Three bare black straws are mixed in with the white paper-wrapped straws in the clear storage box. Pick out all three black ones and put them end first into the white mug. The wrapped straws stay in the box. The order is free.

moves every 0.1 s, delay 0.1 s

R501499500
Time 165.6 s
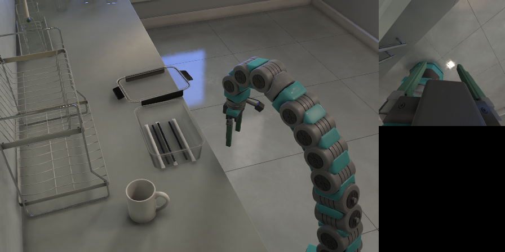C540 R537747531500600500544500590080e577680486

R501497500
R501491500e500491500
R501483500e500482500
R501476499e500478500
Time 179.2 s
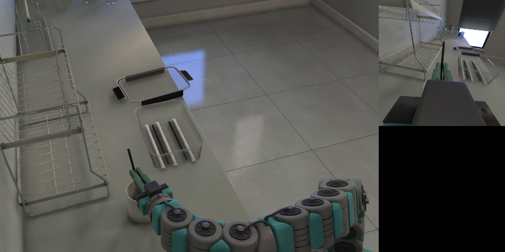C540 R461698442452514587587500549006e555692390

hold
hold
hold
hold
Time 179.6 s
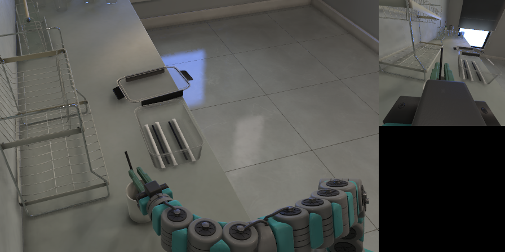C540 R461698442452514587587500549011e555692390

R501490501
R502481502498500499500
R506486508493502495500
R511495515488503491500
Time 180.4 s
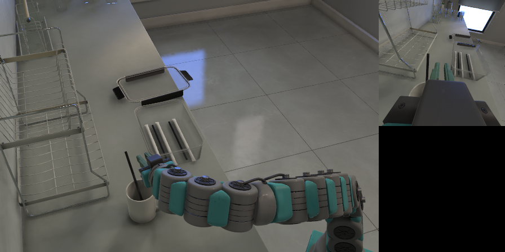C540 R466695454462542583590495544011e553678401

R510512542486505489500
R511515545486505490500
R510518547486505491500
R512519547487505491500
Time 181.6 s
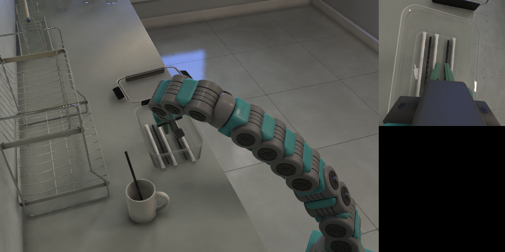C540 R482722511501589546593482533011e536671457

R508508513497501498500
R505504507498500499500
R503501504
R502500502500501500500
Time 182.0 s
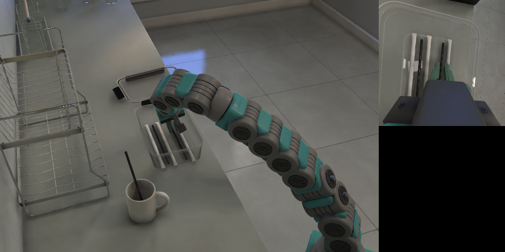C540 R484726517505591541593481532011e535673464

R501499501
hold
hold
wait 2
R501502501
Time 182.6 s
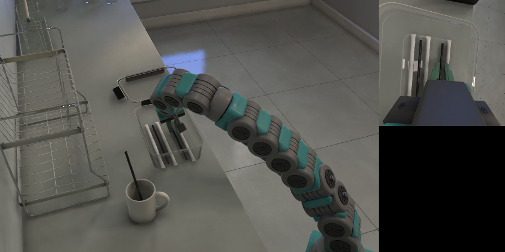C540 R484726517505591541593481531011e535673465

R501505501500499499500
R501505500
R501504500
R502503500
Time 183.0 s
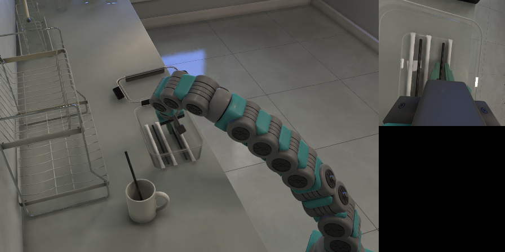C540 R484728517506591542592480532011e535674465

R501502501
R501501501
R501501500
R501500500
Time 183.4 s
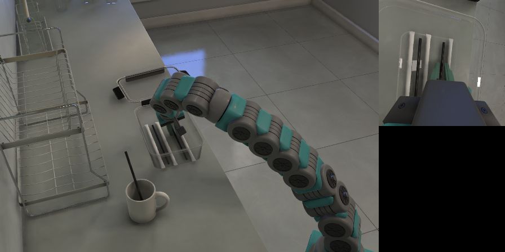C540 R484729517506591542593480532011e535674465

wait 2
R500499500499500502500
R500498500499500503500
R499498500499500504500
R498499499498500504500
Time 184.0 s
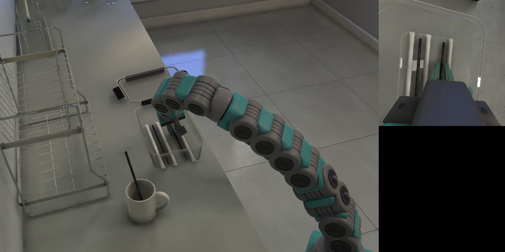C540 R484729517504591541593482532011e537673465

R499500500498500505500
R500501500498500508500
R500501500497500509500
R501500499497500509500
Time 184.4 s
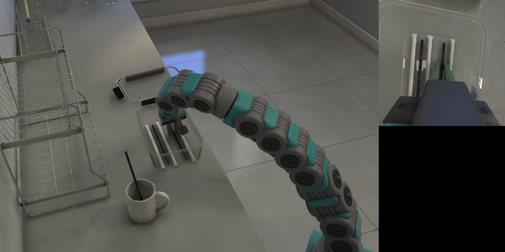C540 R483729517496592538594491532011e541670466

R501500500498500506500
hold
hold
hold
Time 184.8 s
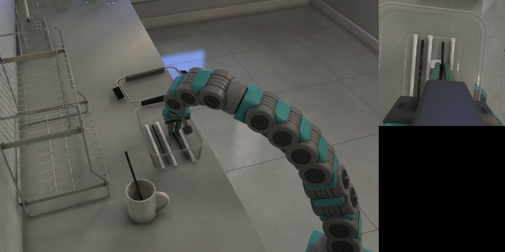C540 R483730517488593535595500532011e547667467

hold
R501499501500500501496
hold
hold
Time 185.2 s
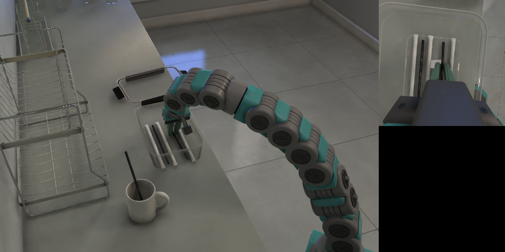C540 R483730517488593535595500532011e547667467

hold
hold
R501499500
R501498500
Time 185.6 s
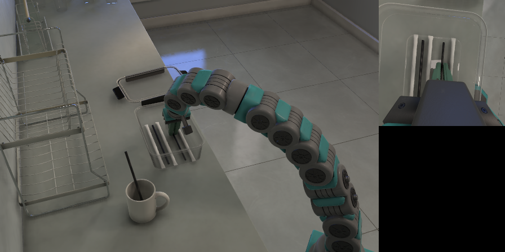C540 R483730517488593535595500532006e547667467

R501497500
R501494500
R501490500
R501488501
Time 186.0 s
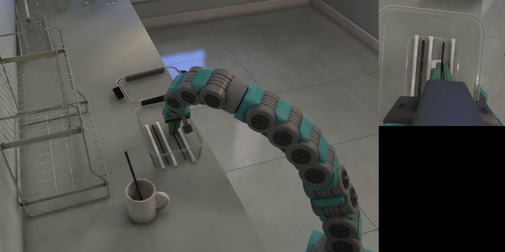C540 R483728517488593535595500532005e547667467

R501489501
R501493500
R501496500
hold
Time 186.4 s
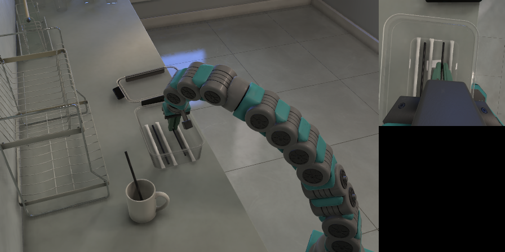C540 R483724517488593535595500532005e547667467

hold
hold
R500491500503499501500
R498480499507499503500
R497466497511498506500
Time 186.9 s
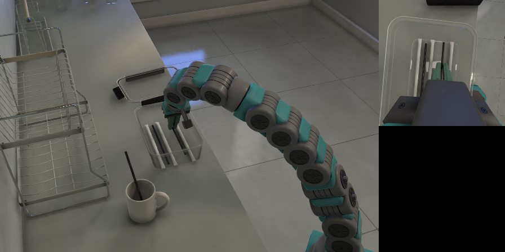C540 R483722517486591538594500533005e547666466

R495456495515497508500
R494451489517497509500
R492450483517497509500
R490454476516498507500
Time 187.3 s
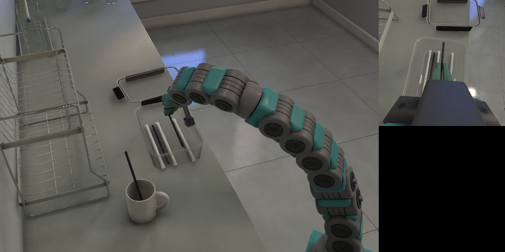C540 R480703513474578557593504537005e553661454

R487457468516498506500
R486462462515498505500
R486467459515498505500
R485472457515499505500
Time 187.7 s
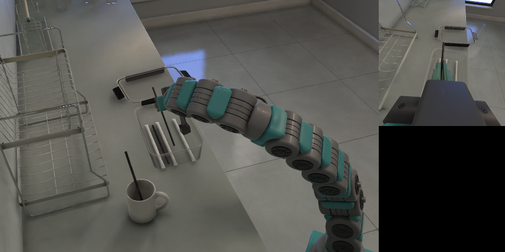C540 R474685498466560572591502541005e554661437

R485474455514499505500
R485478453514498506500
R486484452515498506500e496518461
R486488450516498507500
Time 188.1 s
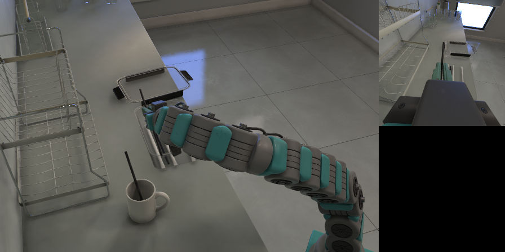C540 R467675477460540583590500543005e552667421

R486492448516498508500
R487495450516498508500
R488498451516497508500
R491498459514498507500
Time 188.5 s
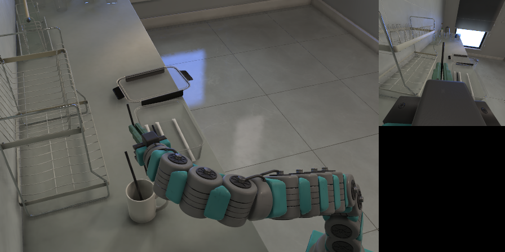C540 R461672454455514588589500546005e550679405

R494499469510498506500
R496500480506498504500
R499498487504499502500
R500498495
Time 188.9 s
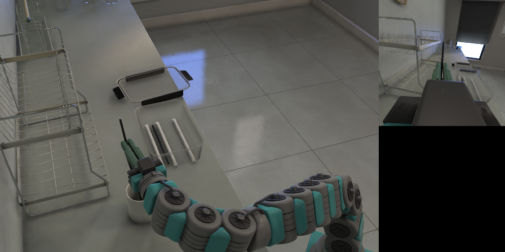C540 R458672441452498588588500548005e548689397

hold
hold
hold
R512497502500503501500
R522496503501506501500e508498490
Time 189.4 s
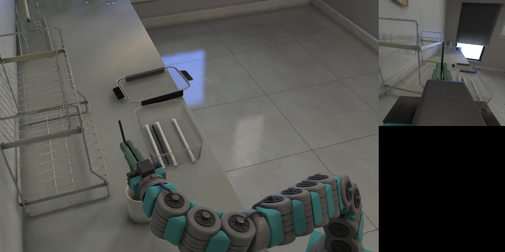C540 R458672441452497588588500548005e547691397

R528501503501508501500e511497484
R527511503500508500500e511502486
R517524501499505500500e509507486
R507533500500503500500e505510485
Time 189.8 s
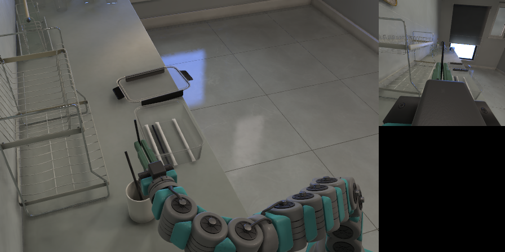C540 R468673442461496592592500540005e553690392

R503538498
R502537498
R502530499499500500500
R501523499
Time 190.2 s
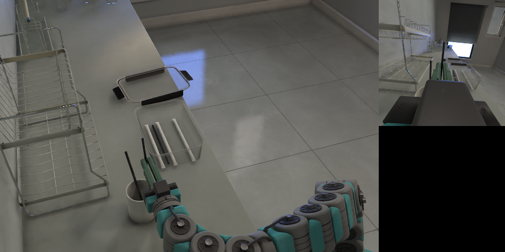C540 R469689441463495593593500537005e555695386

R501515499
R501509500
R502504500
hold
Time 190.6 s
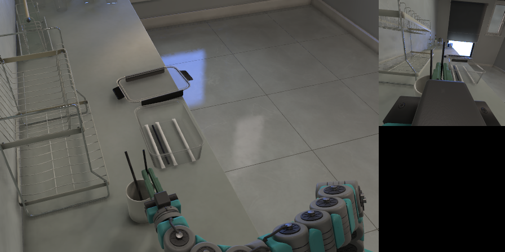C540 R469697441463496593593500537005e556699384

Re499489498
hold
hold
hold
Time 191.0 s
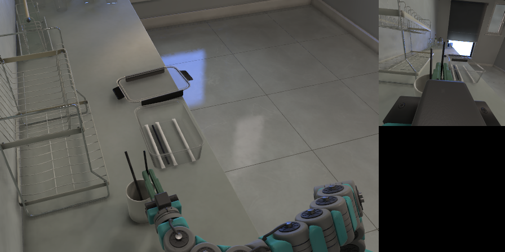C540 R470697441463496593593500537006e556696384

hold
R501499500
R501499501500500500506
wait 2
R501499500
